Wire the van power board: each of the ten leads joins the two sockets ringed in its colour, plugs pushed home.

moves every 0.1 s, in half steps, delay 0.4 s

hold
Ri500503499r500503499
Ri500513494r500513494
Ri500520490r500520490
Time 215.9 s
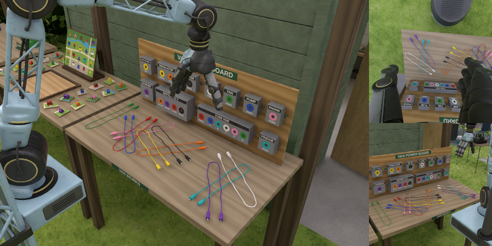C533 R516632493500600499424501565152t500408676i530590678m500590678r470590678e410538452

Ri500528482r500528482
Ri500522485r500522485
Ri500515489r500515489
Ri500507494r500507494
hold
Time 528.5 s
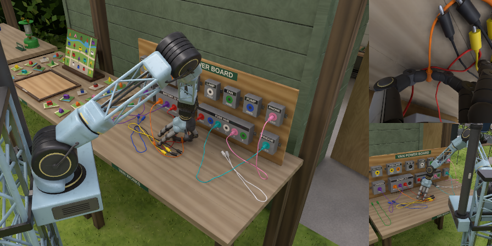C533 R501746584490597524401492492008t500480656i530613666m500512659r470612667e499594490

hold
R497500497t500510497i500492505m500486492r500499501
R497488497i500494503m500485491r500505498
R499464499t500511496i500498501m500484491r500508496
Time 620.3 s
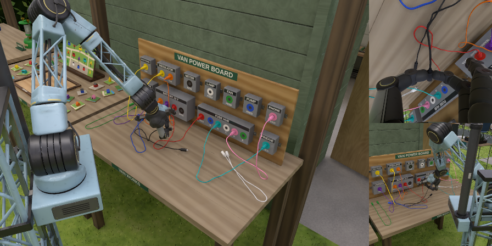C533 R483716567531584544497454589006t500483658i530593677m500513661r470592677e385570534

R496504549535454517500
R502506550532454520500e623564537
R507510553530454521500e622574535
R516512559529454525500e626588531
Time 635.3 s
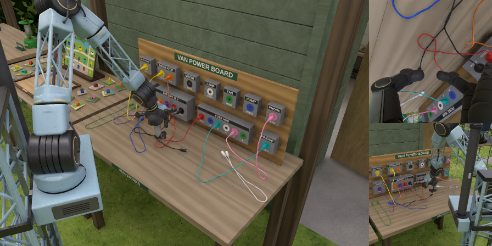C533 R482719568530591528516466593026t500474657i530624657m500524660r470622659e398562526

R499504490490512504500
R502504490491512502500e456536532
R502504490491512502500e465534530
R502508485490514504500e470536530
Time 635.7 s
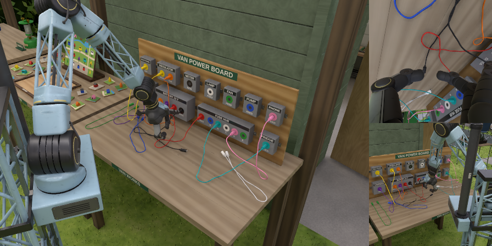C533 R482720567531593518525474593026t500474657i530624657m500524660r470622659e394564529

R510524461484520506500e484550542
R525542442481524509500e505564555
R550554465487516506500
R568556506
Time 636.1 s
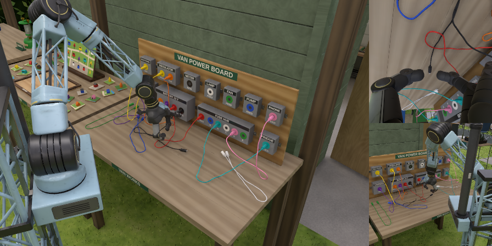C533 R482721564530595509534480592026t500474657i530624657m500524660r470622659e385571536

R566544534
R552530545
R534516540
R526510528
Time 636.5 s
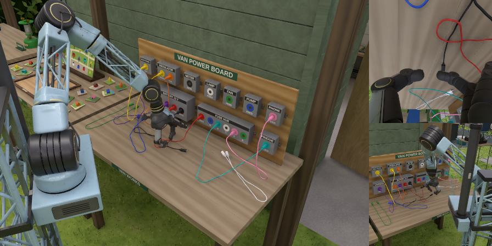C533 R488729556525597495547492588026t500474657i530625657m500524660r470622659e386583546

R513504515
hold
hold
hold
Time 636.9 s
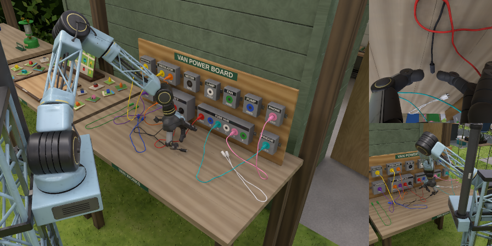C533 R499736563525597494547493588026t500474657i530625657m500524660r470622659e394594554

R503510497500494500500e519492497
R506522495500488500500
R510530493500486500500
R507532493501486501500
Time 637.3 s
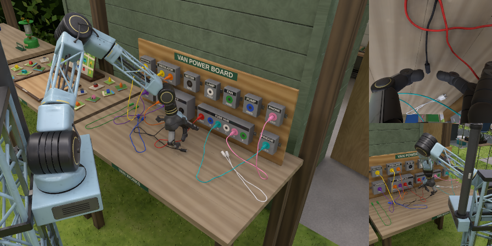C533 R501737565525597495547493588026t500474657i530625657m500524660r470622659e396595555

R504528496
R503524497500496500500
R500518500
R500514500
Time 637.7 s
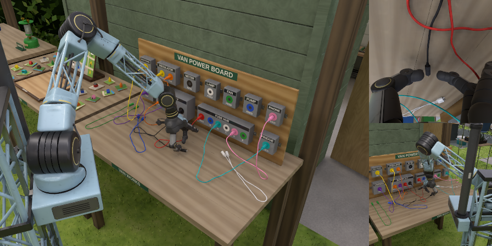C533 R502741565525597496541493591026t500474657i530625657m500524660r470622659e401595555

hold
Rt500500501
R500504500t500501501m500498500r500503497
Rt500504501m500495500
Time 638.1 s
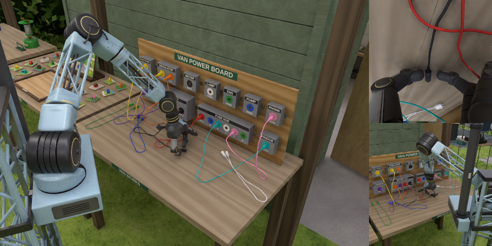C533 R503746564525597497537493593026t500474657i530625657m500524660r470622659e405596556

hold
Rm500495500r500503497
Rt500503501m500495500
Rm500495500
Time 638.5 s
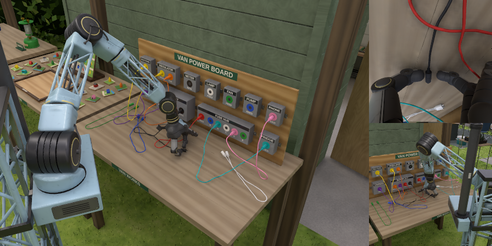C533 R503746564525597497537493593024t500475657i530625657m500523660r470622660e405596556

Rt500503501m500495500
Rt500503501m500495500
Rt500500501m500499500
Rt500501500i500499501m500496498r500503497
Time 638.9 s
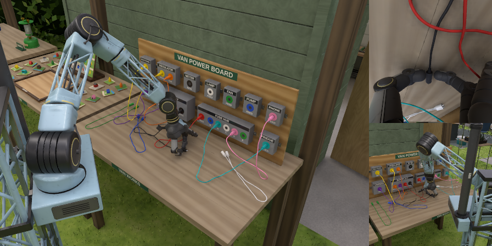C533 R503746564525597497537493593015t500479657i530625657m500517660r470621661e405596556

Rt500503498i500496504m500492495r500499500
Rt500505497i500491507m500489493r500495504
Ri500491507m500490494r500494505
Rt500506498i500492506m500489495r500495504
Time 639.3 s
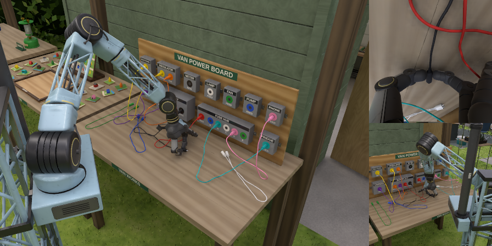C533 R503746564525597497537493593011t500480657i530624657m500514661r470620661e405596556

Ri500492506r500496503
hold
Rt500506498i500492505r500497502
R501500499t500509497i500492505m500486492r500499500
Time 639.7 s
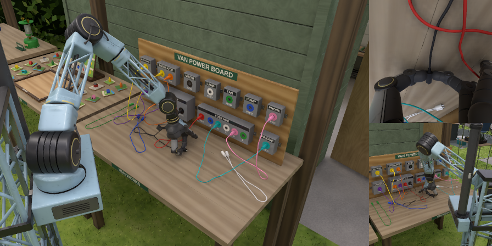C533 R503747564525597497537493593008t500481656i530617663m500512659r470613667e406596556

R500490500t500515492i500492505m500476484r500501499
R499476499t500521487i500492505m500468475r500500499
R495454494i500492505m500467474r500495503
R488436487t500519489i500492505m500470479r500492505
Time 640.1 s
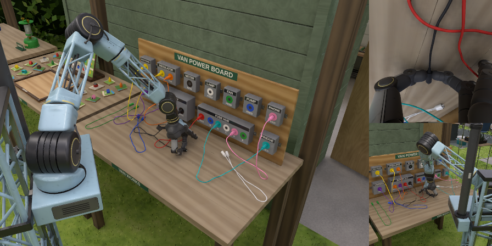C533 R503747564525597498537492593008t500481657i530614665m500512660r470609670e406596555

R476420471500500500500t500516491i500492505m500475483r500492505e461442460
R464412460501498499500t500513494i500491504m500479488r500492505e453428445
R456402470507486499500t500515492i500493503m500476485r500496502e442420434
R457400488514472498500t500517490m500473481r500499500e441420426
